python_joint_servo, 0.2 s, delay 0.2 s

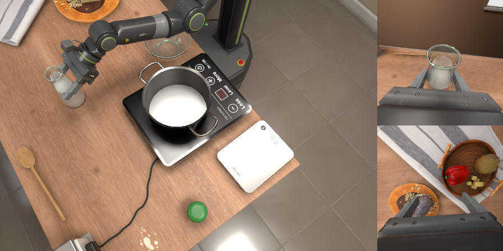R joints 76 26 27 17 -105 -7, 725 -356 184, 0 0 -100, 0 -100 0, 110. L joints 57 14 53 8 -50 8, 864 261 174, 86 2 -51, 2 -100 0, 62. Torso joints 720. Camera 784 802 907, -21 -28 -94, -82 57 1
right.servo_j([1.329, 0.451, 0.464, 0.303, -1.831, -0.123])
right.gripper.move(0.110)
left.servo_j([0.989, 0.250, 0.930, 0.139, -0.869, 0.141])
left.gripper.move(0.062)
torso.move(0.720)

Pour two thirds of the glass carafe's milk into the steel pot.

right.servo_j([1.329, 0.451, 0.465, 0.303, -1.831, -0.123])
left.servo_j([0.897, 0.284, 1.341, 0.049, -1.209, 0.435])
left.gripper.move(0.052)
